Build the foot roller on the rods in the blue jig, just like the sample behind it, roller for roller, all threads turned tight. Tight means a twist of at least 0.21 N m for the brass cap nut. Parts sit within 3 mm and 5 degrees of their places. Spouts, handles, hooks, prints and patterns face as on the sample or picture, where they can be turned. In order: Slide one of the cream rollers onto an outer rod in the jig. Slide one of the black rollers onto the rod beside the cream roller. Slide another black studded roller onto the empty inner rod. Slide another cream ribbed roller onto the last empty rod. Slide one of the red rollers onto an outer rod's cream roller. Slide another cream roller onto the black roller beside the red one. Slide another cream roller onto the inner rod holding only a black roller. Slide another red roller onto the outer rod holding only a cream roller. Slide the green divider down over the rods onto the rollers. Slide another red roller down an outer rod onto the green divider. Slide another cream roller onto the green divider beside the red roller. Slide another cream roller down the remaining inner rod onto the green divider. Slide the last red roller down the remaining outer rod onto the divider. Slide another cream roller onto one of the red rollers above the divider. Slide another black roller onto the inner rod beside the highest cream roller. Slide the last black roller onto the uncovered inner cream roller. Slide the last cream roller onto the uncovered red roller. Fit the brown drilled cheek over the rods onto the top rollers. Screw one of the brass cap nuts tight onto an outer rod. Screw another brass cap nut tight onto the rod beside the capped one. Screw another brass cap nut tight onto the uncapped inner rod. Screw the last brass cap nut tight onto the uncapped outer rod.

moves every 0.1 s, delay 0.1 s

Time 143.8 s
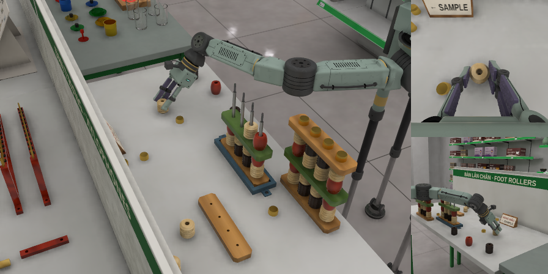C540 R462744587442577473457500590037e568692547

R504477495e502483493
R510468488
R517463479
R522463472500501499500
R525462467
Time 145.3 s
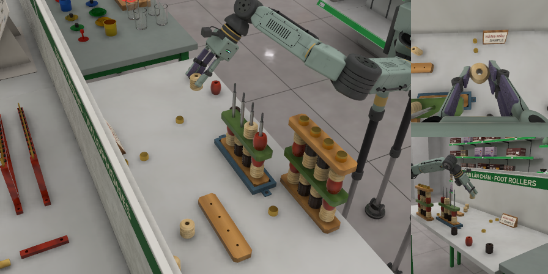C540 R494691547440576475461500592037e596664503

R537473467e530500475
R539477469500498500500
R541483472
R539490476500498499500
R534497482500498499500
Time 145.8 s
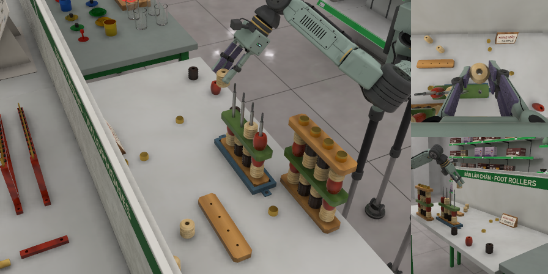C540 R516678529440576474460500592037e616664487

R525501489500498499500
R516503494500498499500
R509502497
hold
hold
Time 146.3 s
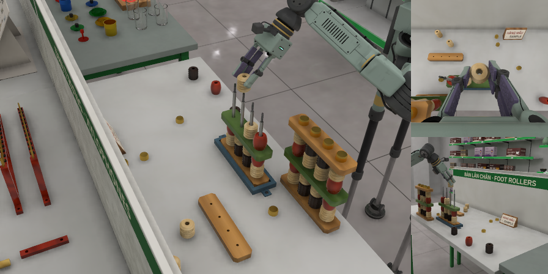C540 R526678525442577472457500590037e622665484

hold
hold
hold
R500507500
R499514499
R499520499e504508495
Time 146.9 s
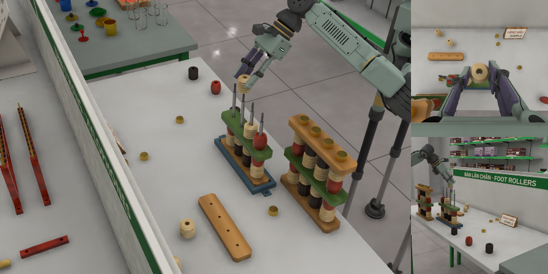C540 R526680525442577472457500590037e622665483

R500524500e504509495
R500529500e503514494
R500534500e502517494
R500538500e503519493
R500538501e502519494
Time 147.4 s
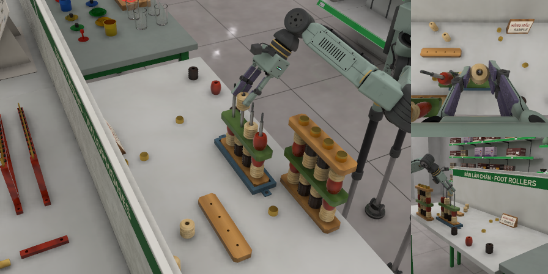C540 R526695524442577472457500590037e624672481

R501534501e502517495
R500528501e502513496
R500518500
R500511500500500500510
R500505500500500500505
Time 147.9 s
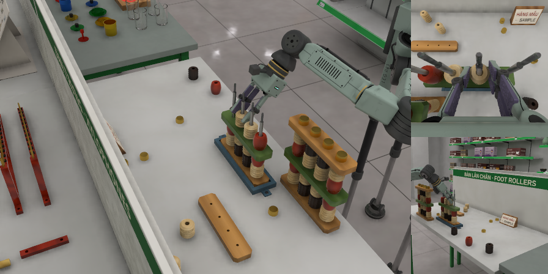C540 R526710525442577472457500590038e624680479

hold
hold
hold
hold
hold
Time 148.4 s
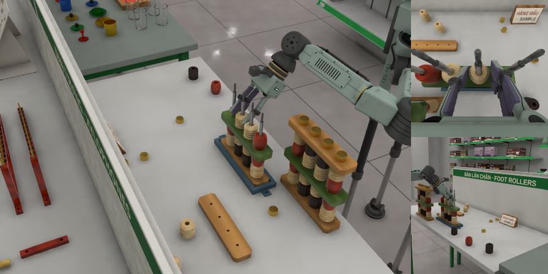C540 R526710525442577472457501590043e624680479

hold
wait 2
R507496503
R514491506
R519487509
R521486512
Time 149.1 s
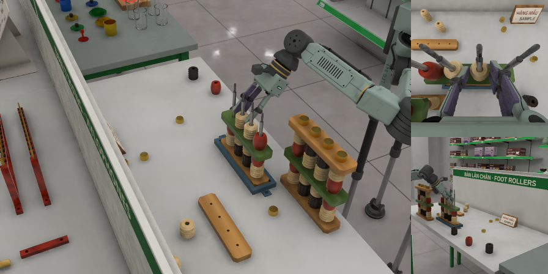C540 R529709526442576472457500590042e625679478

R515491516
R505499520500500500503
R494507530
R488513541500500500503
R485516548e457493524
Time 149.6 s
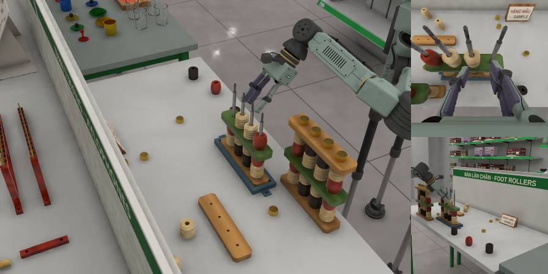C540 R534706536442576472457500590045e621676481

R485517550
R484517552
R483517552500500500504
R483517552
R484517552
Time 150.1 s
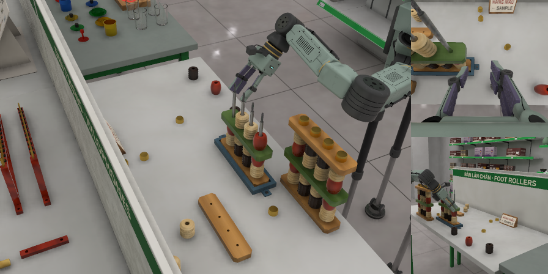C540 R525715562442576472457500590049e597674497

R484517551501501500500e466504541
R484517552501501500503e468506544
R484517552e471507546
R484517551e474508547
R484516549
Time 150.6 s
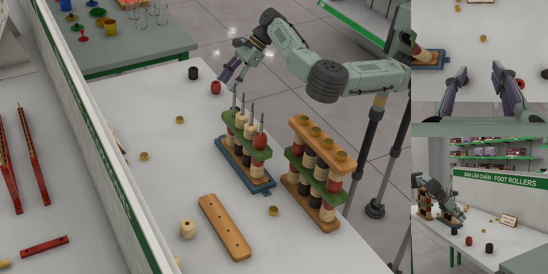C540 R517724590442577472457500590052e579677520

R486515546
R488513538
R490511531500501500503
R493508520
R496504513
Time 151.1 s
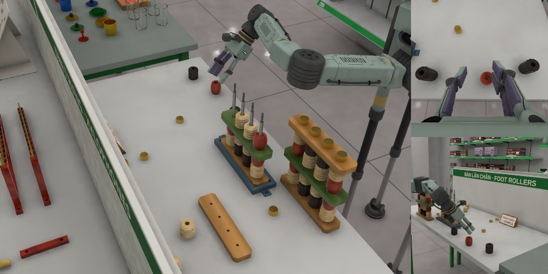C540 R509732614442577472457501590055e569683544

R498501505501500501500
hold
hold
hold
hold
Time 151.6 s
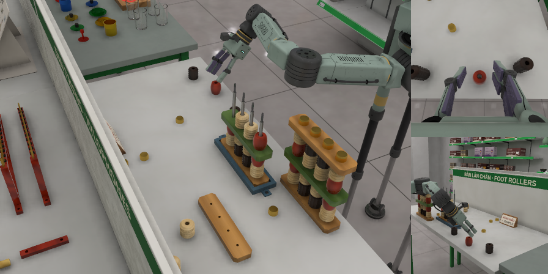C540 R509733616441576473457500590055e569683545

R501507500
R501516501
R500524500e499508501
R500527500
R501522500
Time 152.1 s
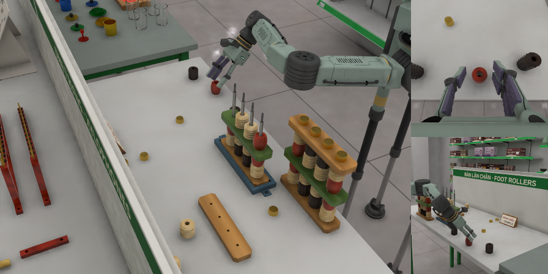C540 R509740616441576473457500590055e569686546

R501515501
R500507500
hold
hold
R500500500500500499460
R500500500500500499460
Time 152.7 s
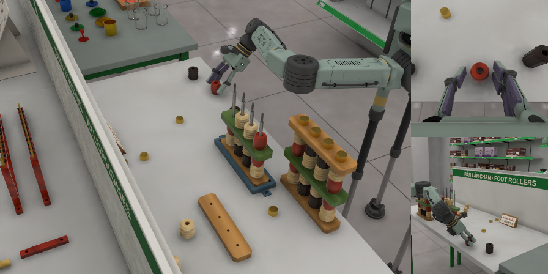C540 R509745616441576473457500591055e568689546

R500500500500500500460
R500500500500500500460
R500500500500500500460
R500500500500500500462
hold
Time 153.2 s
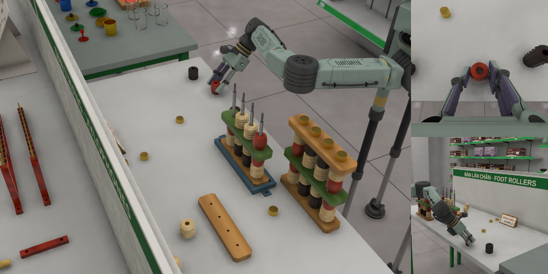C540 R509745616442577473458500591038e568689546

hold
R500499500
R500492499
R500482497
R501471489
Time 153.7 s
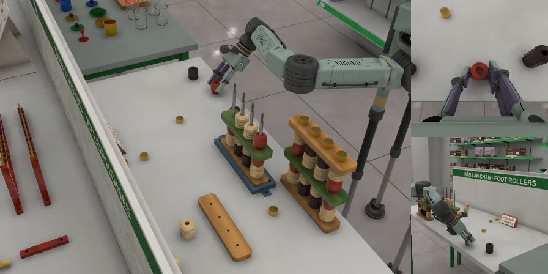C540 R509744616442577473458500591037e568688546

R502463480
R502461469500501500500e511477469
R503460461e515476463
R503460458e517478463
R503460459500501500500e519481464
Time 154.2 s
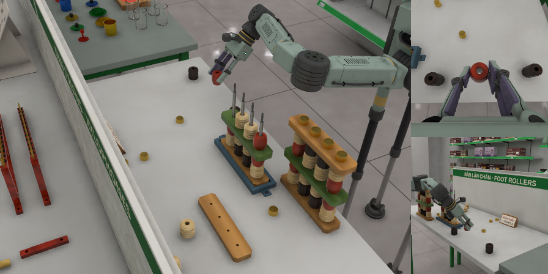C540 R510724601441577474459499591037e575676529

R503461459e521481466
R503461459
R503460458499500500500
R503461459499501500500
R504463458
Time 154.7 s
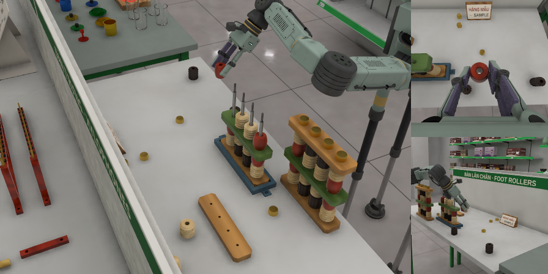C540 R512704581441577475460500592037e584669514

R505464457
R506465455
R507468455e528491476
R508473454e529493476
R509478454500499500500e528497478
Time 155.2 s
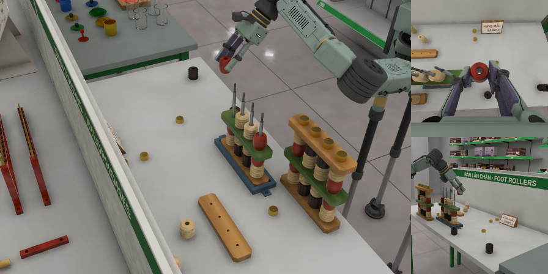C540 R515685557441576475461500592037e599664500

R510487459500498500500
R510496466500497500500
R508501477
R506503486500498499500
R504503494
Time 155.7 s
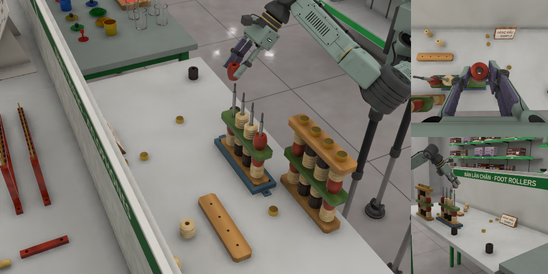C540 R520679538441576474459499591037e611665490

hold
R500500500
hold
hold
hold
R500507500
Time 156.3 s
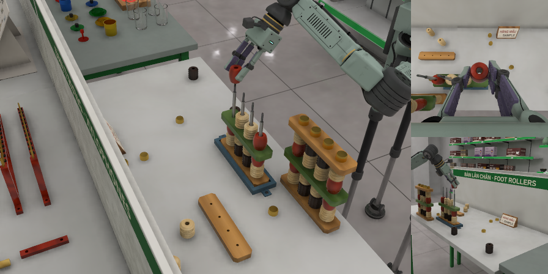C540 R521680536442577473457500590037e612665489

R500514499
R500520499499500501500
R500524499
R500529500500500500500e502513494
R500534500e502514494
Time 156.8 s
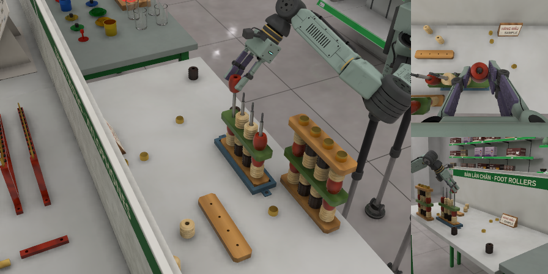C540 R521689536441576472457500590037e612670487

R500539500e502516494
R500540500
R500534500
R500527500
R500517500
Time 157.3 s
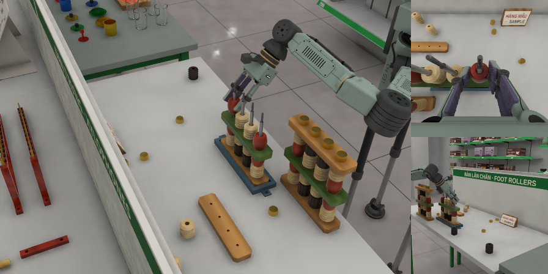C540 R521708536442576472457500590037e613678485

R500511500500500500510
R500506500500500500505
hold
hold
R500500498
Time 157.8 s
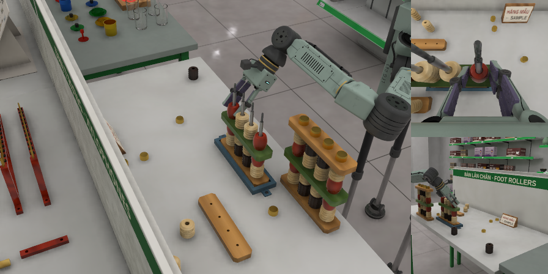C540 R521712537441576472457500591042e612681484

hold
hold
R506496501
R513491505
R521485509
R525481510
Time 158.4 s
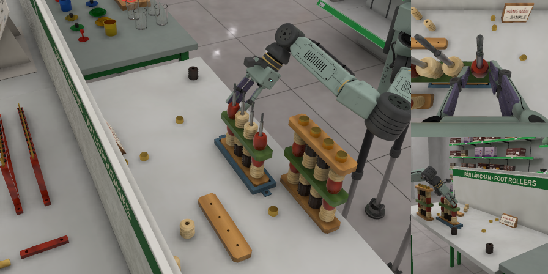C540 R526709538442576472457500590042e614679484

R523476504
R519471495500498499500
R518464487500497499500e515482497
R519458483500497500503e520480496
R517459480500496500500e523476497
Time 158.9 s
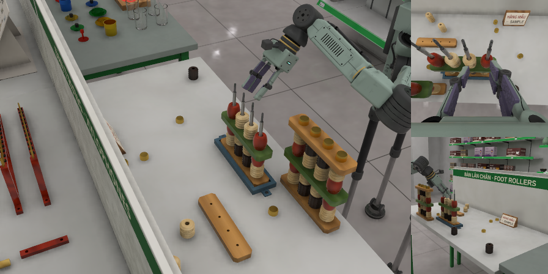C540 R536695536442576471455500589042e619673482

R513464478500496500500e527472499
R503474472500497500500e524481498
R492483463500497500500e517495496
R482494455500497500500e510506494
R476502452500497500503e506511494
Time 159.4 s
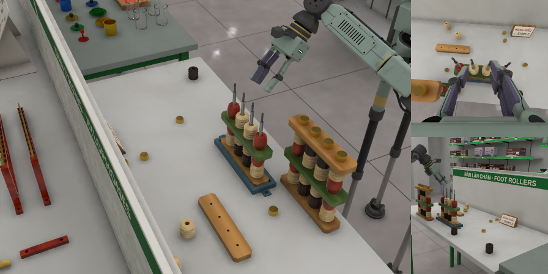C540 R537680521444577468450500586045e631664481

R472508451e502513495
R470512452500498500504e497513497
R470514455e494513498
R469515457499498501505e492513499
R469516456e490512500
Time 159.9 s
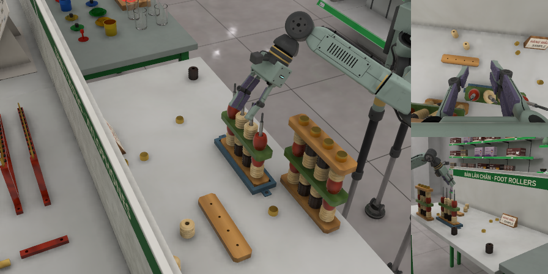C540 R521686493446577466446500584046e630672478

R468518457499499501506e487513501
R468519458500499501500e485513502
R468519459500499501500
R466520458499499501500
R466520459499499501500
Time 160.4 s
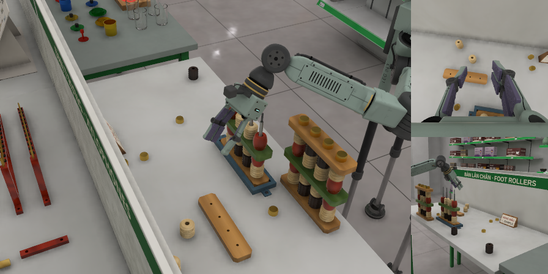C540 R504695470447577465444500583051e621678480

R468519461499499501500
R470518464499499501503
R474516470499499501500
R480513478e480502511
R486508485
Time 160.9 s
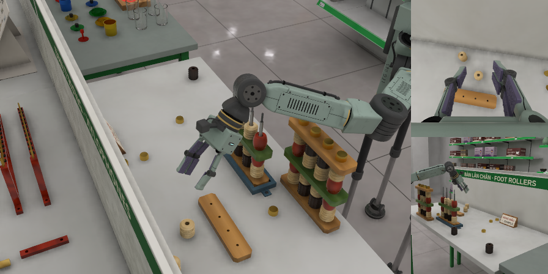C540 R490704453447577464443500582054e610682485

R491504491
R495502497500499500500
R498501500
hold
hold
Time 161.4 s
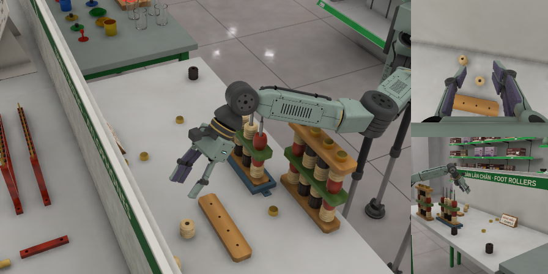C540 R487706450448577463442500582054e605682489

hold
hold
R499500500e503489501
Re505481501
Re506477502
R500500501e505475504
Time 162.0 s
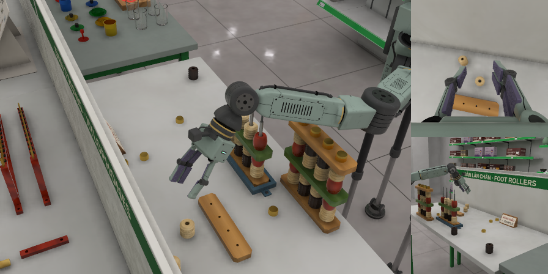C540 R487706450448577463442500582054e606678489

Re504475506
Re503477507
Re502478508
Re500478510
Re499479511
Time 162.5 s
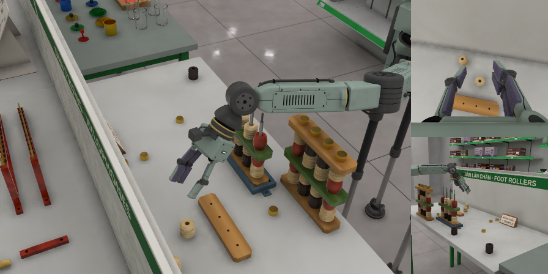C540 R487706450448577463442500582054e607666492

Re499480512
Re498485510
hold
hold
hold
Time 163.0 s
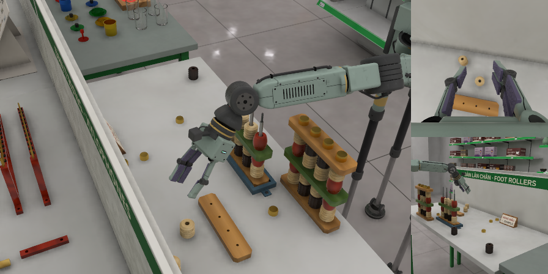C540 R487705450448577463442500582054e606657497

hold
R501507500
R501515500e503509493
R501523500e504515490
R500526500e503517490
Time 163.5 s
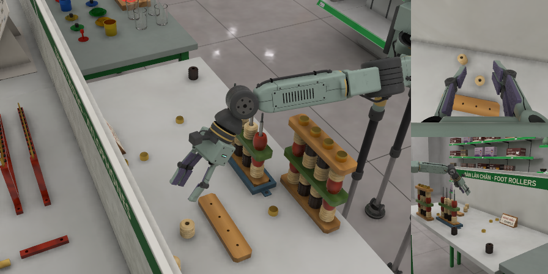C540 R487710450448577463442500582054e607659495

R500527501e503518490
R500526501e503517491
R500527500
R500527500
R500527501500501500500
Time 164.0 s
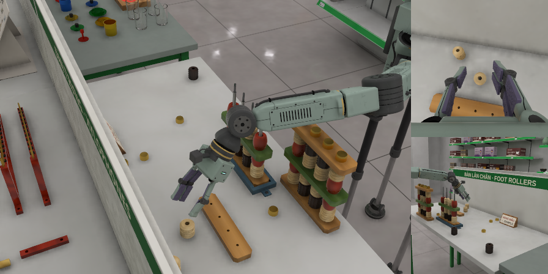C540 R487724450448577463442500582054e608668491

R501524501
R501519500
R500512500
R500505500
hold
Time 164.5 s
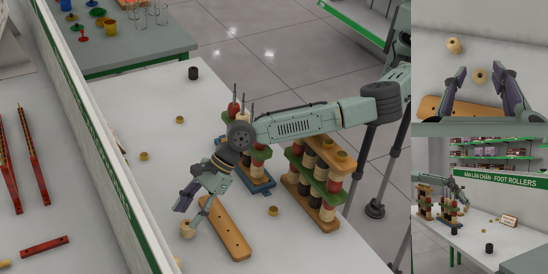C540 R487734450447577463443500582055e608673489

hold
Re499496502
Re497490505
Re496485508
Re494483510
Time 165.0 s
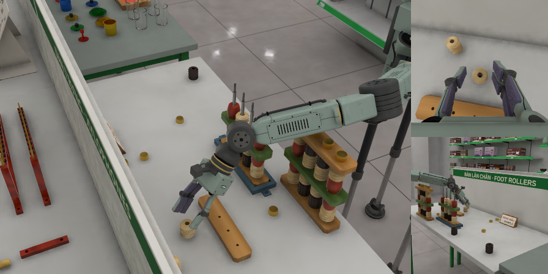C540 R488734450447577463443500582054e607671490

Re494483511
Re494484512
hold
hold
hold
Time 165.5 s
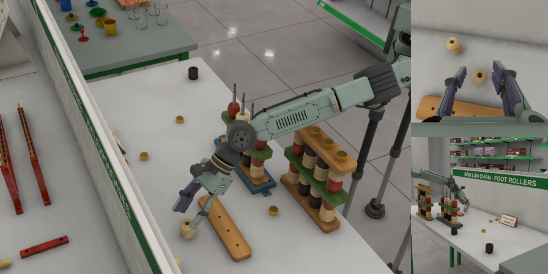C540 R487734450447577463443500582054e604664495

R500505500
R500509500500499500500
R500510500e500507497
R500507500e502507496
hold
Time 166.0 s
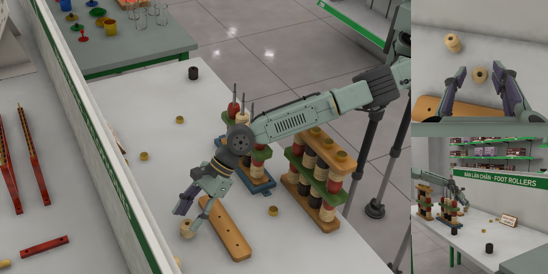C540 R487737450448577463442500582054e604666494

hold
R500500501
hold
hold
Re497495504
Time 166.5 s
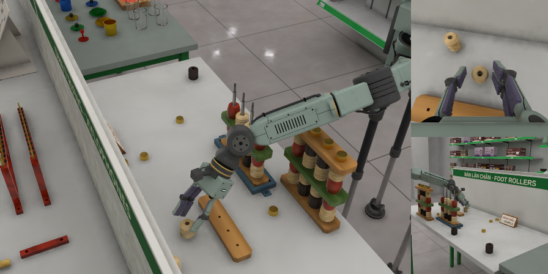C540 R488738451448577463442500582054e604666494

Re495490509
Re493488511
Re493489511
hold
Re497497504
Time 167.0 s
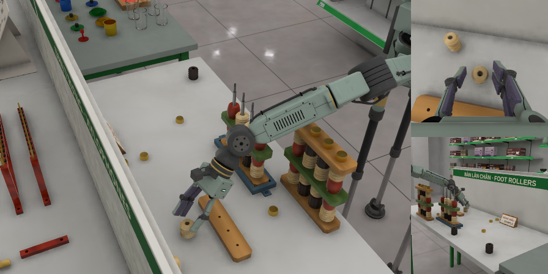C540 R488738450447576463442500582054e602662498

hold
hold
R500506500
R500513500e502510494
R499515500e501514492
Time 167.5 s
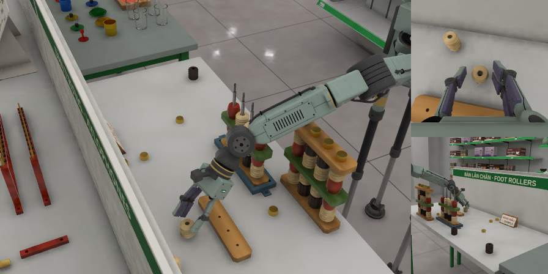C540 R488739450448577463442500582054e601662499

R500512499
hold
hold
hold
R500500500500500500460
R500500500500500500460
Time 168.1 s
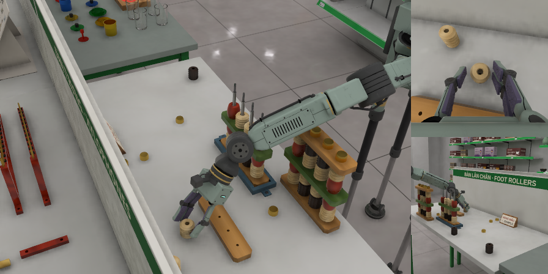C540 R488743450448577463442500582054e601665497

R500500500500500500460
R500500500500500500460
R500500500500500500460
hold
hold
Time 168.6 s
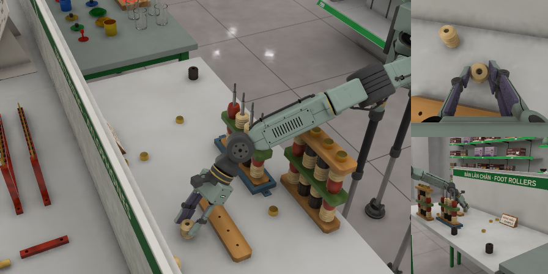C540 R488743450448577463442500582037e601665497

hold
R500496500
R500489500e506500495
R503477500500502500500e514499489
R508465499500504500500e523497484
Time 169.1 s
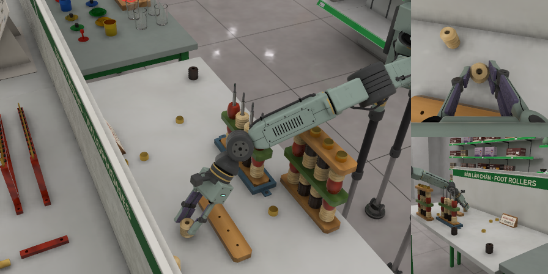C540 R488740451448577463442500582036e604665495

R514454498500507500500e532495480
R520450498501510500500e537496478
R522450498501511500500e538502478
R523448498500511500500e536506480
R524449501500511500500e532508483
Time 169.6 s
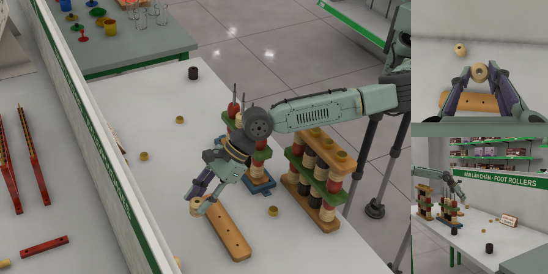C540 R495719450443577470454500589036e619664486

R524450506500511500500e528505487
R524451512500509500500e525501491
R523456520501507500500e522496495
R523460529501506500500e521495496
R521466538e517499496
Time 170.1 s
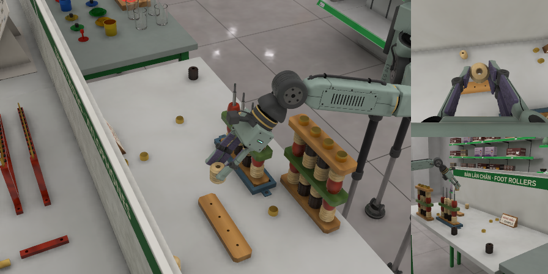C540 R508692454439576480469500595036e633665480

R520473544e514499497
R520479547500499499500e513493500
R522484548500495499500e511494500
R525489549501492499500e506499499
R528494548501489500500e506500499
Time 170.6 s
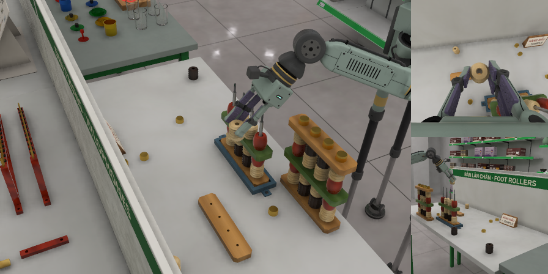C540 R520678477439576479469501595036e642662479

R529499544501487500500e503499500
R528502538501487499500e498500500
R523504528501488499500e499497501
R517505520501490499500
R511504513500493499500
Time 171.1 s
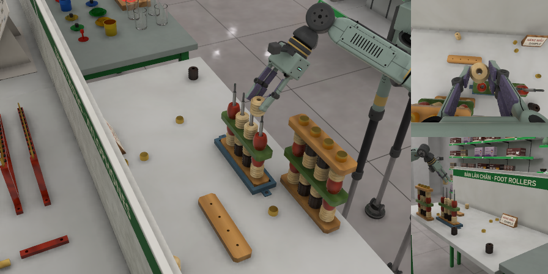C540 R534677497444576467449500586036e644662478

R506503507
hold
hold
hold
hold
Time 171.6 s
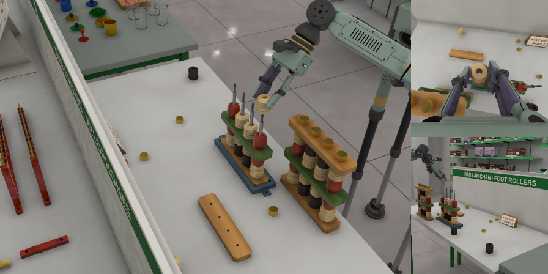C540 R537678501447577464444500583036e644660479

hold
R500508502
R500516503
R500523502
R500528500501500500500
R500532500e503513495
